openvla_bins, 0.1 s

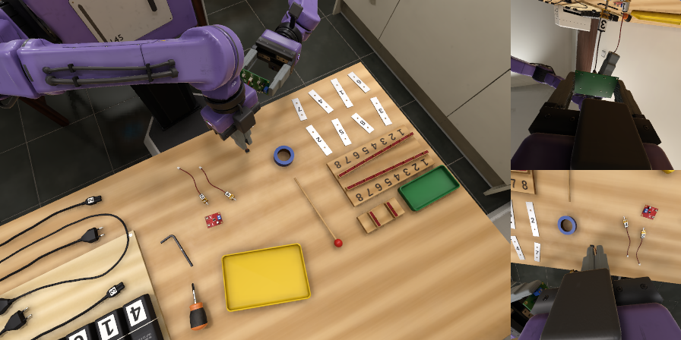R -26 -64 536, 17 46 87, -71 67 -21, 5. L 3 -201 563, -52 81 -26, 85 49 -20, 74. Camera 634, -3 -33 -95

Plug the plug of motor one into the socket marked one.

127 124 124 129 136 150 12 128 128 128 128 128 128 173
